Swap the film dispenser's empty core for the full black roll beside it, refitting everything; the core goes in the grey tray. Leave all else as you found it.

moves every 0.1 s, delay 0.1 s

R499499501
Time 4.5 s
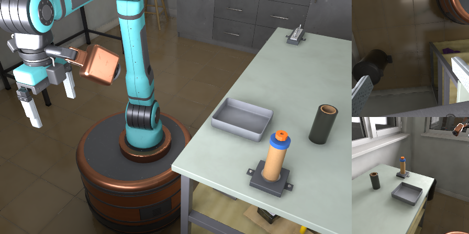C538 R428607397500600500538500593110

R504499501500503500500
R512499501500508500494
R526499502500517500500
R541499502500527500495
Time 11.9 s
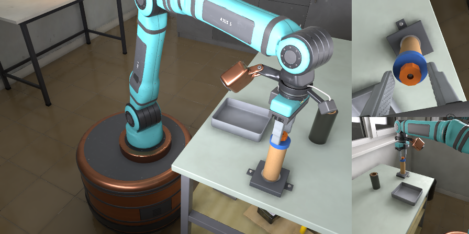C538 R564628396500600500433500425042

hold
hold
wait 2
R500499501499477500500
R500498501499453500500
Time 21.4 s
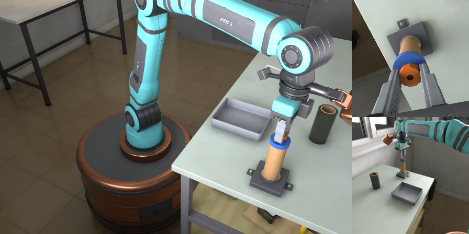C538 R564628396500600500545500589026

R499496502500424500500
R499496502500425500500
R499496502500425500500
R499496502500425500500
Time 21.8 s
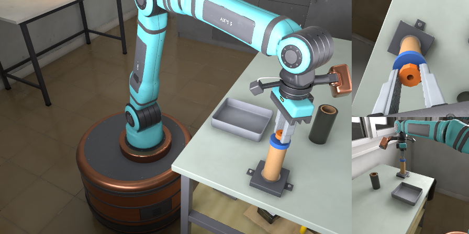C538 R564628396500600500463500593026

R499496502500425500500
R499496502500425500500
R499496502500425500500
R499496501500425500500
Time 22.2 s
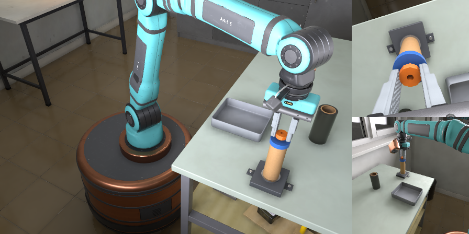C538 R564628396500600500406500535026

R499496501500428500500
R499496501500448500500
R499496501500470500500
hold
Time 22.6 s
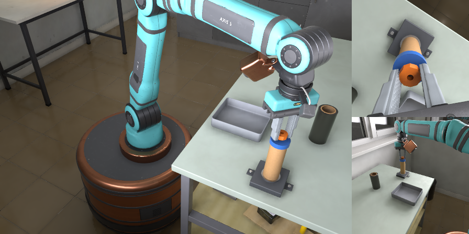C538 R564628396500600500407500464026

hold
hold
hold
hold
R499496502500524500512
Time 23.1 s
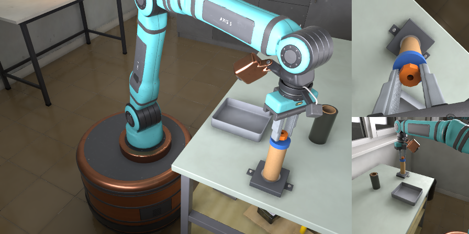C538 R564628396500600500409500459026

R499496502500547500500
R499497502500565500500
R500500501500572500500
R500500501500574500500
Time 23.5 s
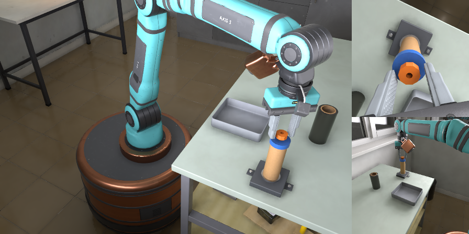C538 R564627397500600500400500506038

R500499501500575500500
R499498501500575499500
R499499501500575499500
R499499501500575499500
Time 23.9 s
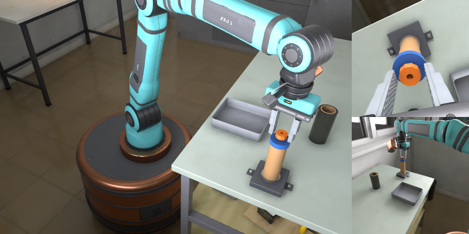C538 R564628396500600500438500578038

R500499502500575500500
R500499502499575500500
R500499502499575500500
R499498501499575500500
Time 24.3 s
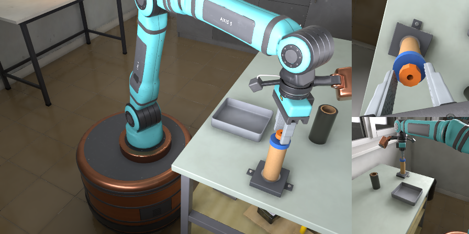C538 R564628396500600500516500599038

R499498501500575500500
R499499501500575500500
R499499501499575500500
R499499502499575500500
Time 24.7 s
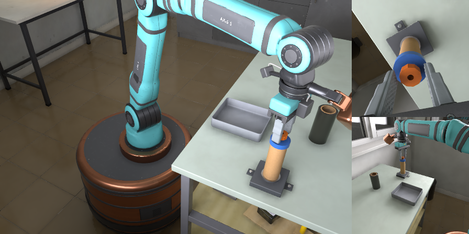C538 R564628396500600501584500554038

R500498502499576500500
R500499502500575500500
R500499501500575501500
R500499501500575501500
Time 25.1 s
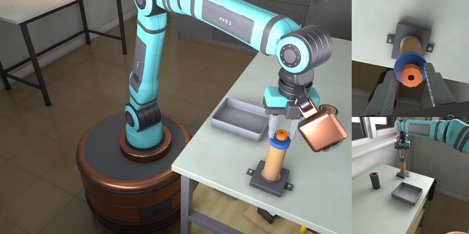C538 R564628397501600500596499474038

R499499501500575501500
R499499501500575500500
R499499501500575500500
R500498501500575500500
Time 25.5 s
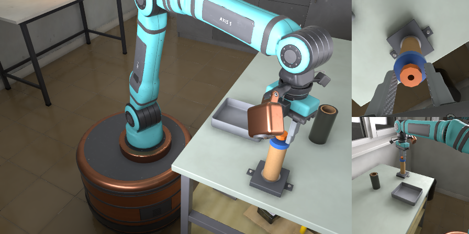C538 R564628396500600500545500411038

R500498501500575500500
R500498501500575500500
R499499502501572500500
R499499502501552500500
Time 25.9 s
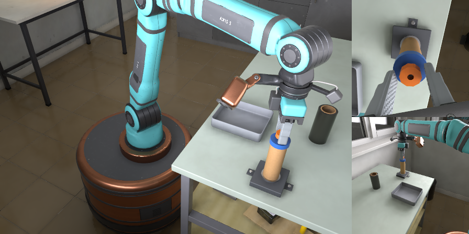C538 R564628396500600499464500407038

R499499501501530500500
hold
R500499501500503500479
hold
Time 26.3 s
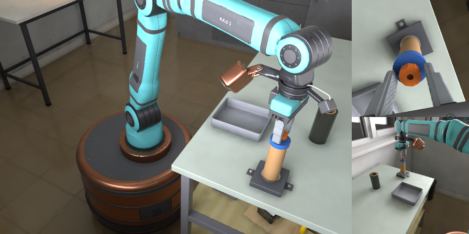C538 R564628396500600500433500425038

hold
hold
R499498502500496500500
R499498502500477500500
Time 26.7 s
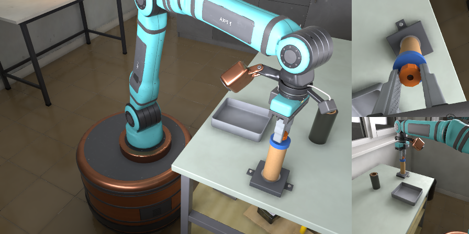C538 R564628396500600500434500425027

R499498502500454500500
R499498502500437500500
R499498502500429500500
R499498502500426500500
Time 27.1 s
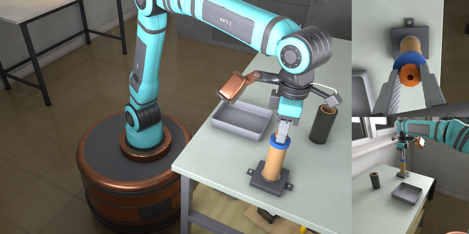C538 R564628396500600500486500401027

R499498502500425500500
R500498502500424500500
R499497502500424500500
R499497502500424500500
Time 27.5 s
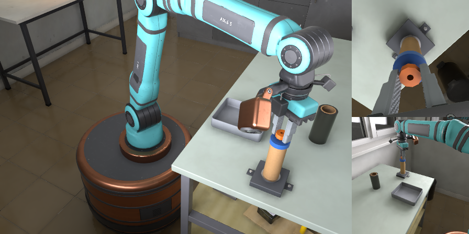C538 R564628396500600500564500423027

R499497502500424500500
R499497502500424500500
R499497502500424500500
R499497502500425500500
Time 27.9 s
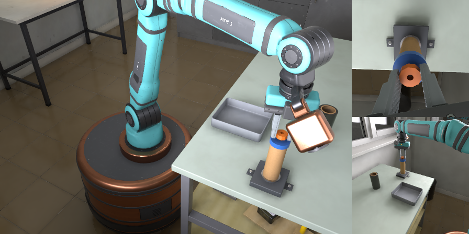C538 R564628396500600500600500496027

R499497503500425500500
R499497503500424500500
R499497502500424500500
R499497502500424500500
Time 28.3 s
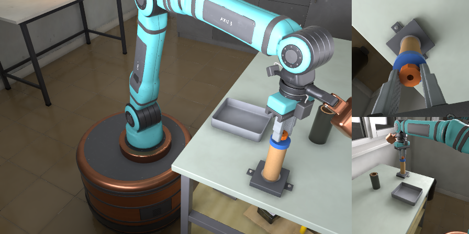C538 R564628396500600500570500572027

R499497502500424500500
R499496502500424500500
R499496502500425500500
R499496502500425500500
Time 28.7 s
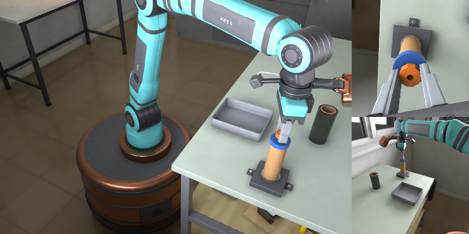C538 R564628396500600500493500600027

R499496502500425500500
R499496502500425500500
R499496502500425500500
R499496502500425500500
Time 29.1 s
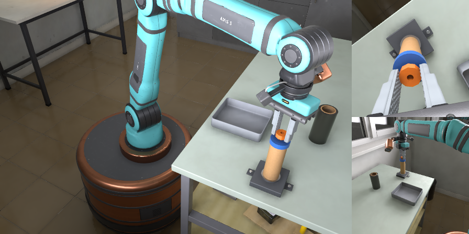C538 R564628396500600500421500562027

R499496502500425500500
R499496501500425500500
R499496501500429500500
R499496501500448500500
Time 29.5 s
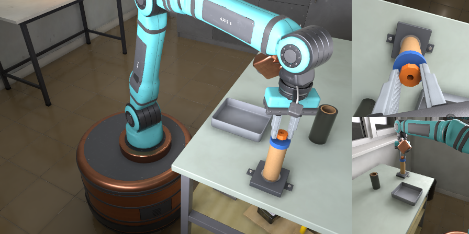C538 R564628396500600500401500484027

R499496501500470500500
hold
hold
hold
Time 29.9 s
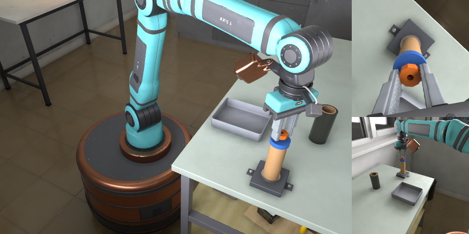C538 R564628396500600500409500459027

hold
hold
R499496502500523500512
R499496502500547500500
R499496502500565500500
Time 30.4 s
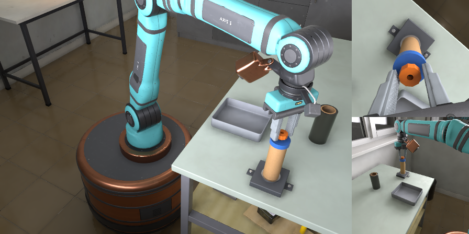C538 R564627397500600500403500477039

R500499501500572500500
R500500501500574500500
R500500501500575500500
R499499501500575500500
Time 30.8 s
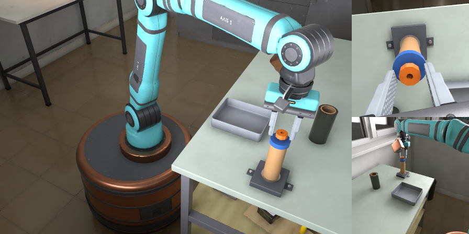C538 R564627396499600500416500555039

R499499501500575499500
R499499501500575499500
R499499502499575499500
R500499502499575500500
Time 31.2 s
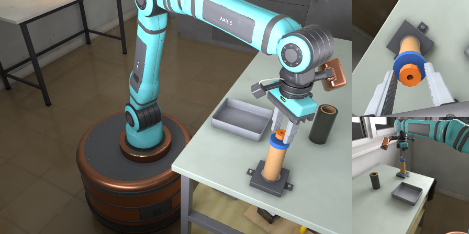C538 R564627396500600500485500599039

R500499502499575500500
R500498501500575500500
R499498501500576500500
R499498501500576500500
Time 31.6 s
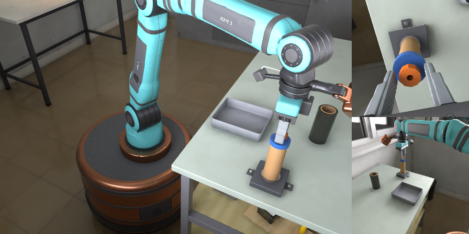C538 R564627396500600501563500577039

R499499502499575500500
R500499502499575500500
R500499502499575500500
R500499501500575500500
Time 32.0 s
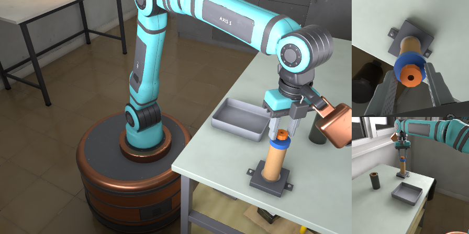C538 R564628397500600500600500504039

R499499501500575501500
R499499501500575501500
R499499501500575501500
R500499501500575500500
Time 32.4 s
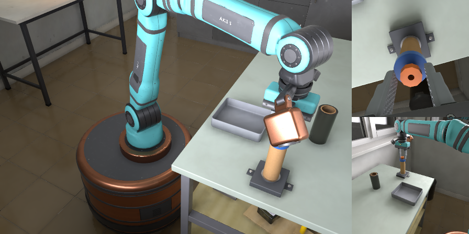C538 R564628396500600500570500429039

R500498501500575500500
R500498501500575500500
R499499501500575500500
R499499502501575500500
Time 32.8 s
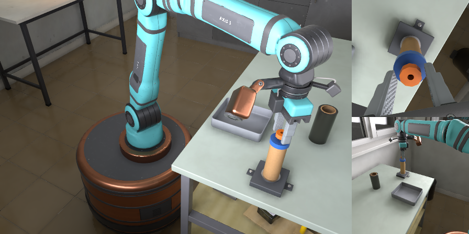C538 R564628396500600500494500400039

R499499502501571500500
R500499501501552500500
hold
R500499501500512500500
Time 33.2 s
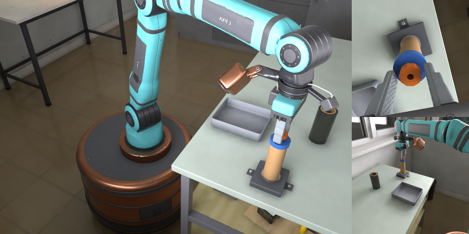C538 R564628396500600500436500423039

R499498501500503500479
R499498502
R499498502500500500500
hold
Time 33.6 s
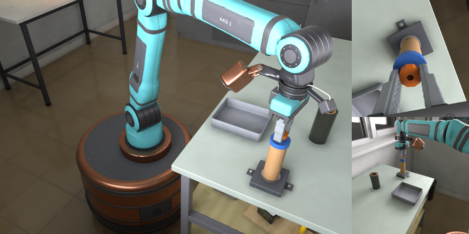C538 R564628396500600500433500425025

R499498502500496500500
R499498502500477500490
R499498502500454500500
R499498502500437500500
R499498502500428500500
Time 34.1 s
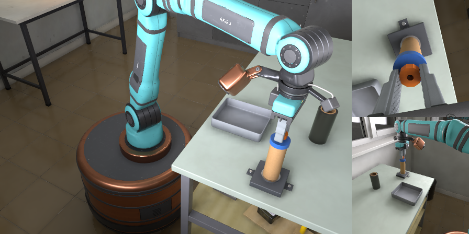C538 R564628396500600500457500410025

R499497502500425500500
R499497502500424500500
R499497502500424500500
R499497502500424500500
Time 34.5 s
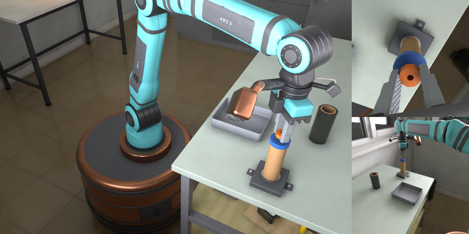C538 R564628396500600500537500407025

R499497502500424500500
R499497502500424500500
R499497502500425500500
R499497502500425500500
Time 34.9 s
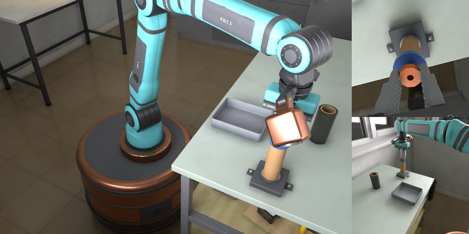C538 R564628396500600500594500465025

R499497502500424500500
R499497502500424501500
R499497502500424501500
R499496502500424501500
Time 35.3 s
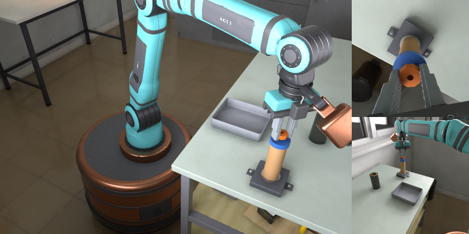C538 R564628396500600500589500546025

R499496502500424501500
R499496502500424501500
R499496502500425500500
R499496502499425500500
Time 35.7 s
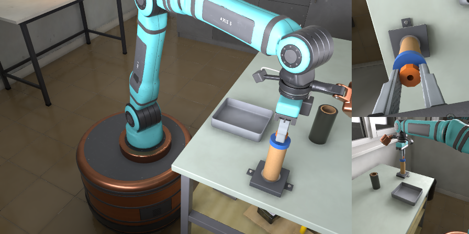C538 R564628396500600500524499597025

R499496502499425500500
R499496502499425500500
R499496502499425500500
R499496502499425500500
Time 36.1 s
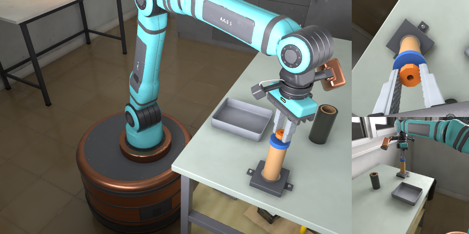C538 R564628396500600501444500583025

R499496502499425500500
R499496502499425500500
R499495502499425499500
R499495501499429499500
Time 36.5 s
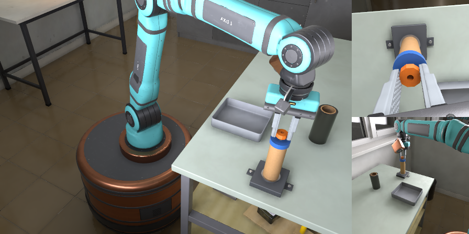C538 R564628396499600501401499514025

R499495502499448499500
R499495502500470499500
hold
hold
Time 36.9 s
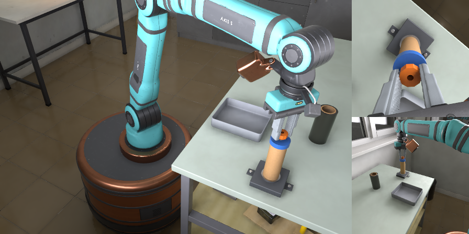C538 R564628396499600500408499461025

hold
hold
hold
R499496502499524499513
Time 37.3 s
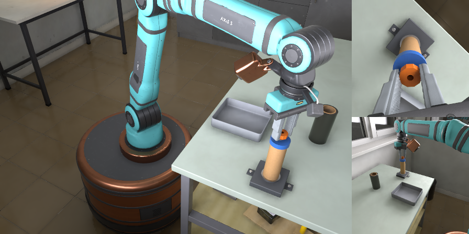C538 R564628396499600500409500459025

R499496502499547499500
R500497501500566499500
R500500500500572500500
R500500500500574500500
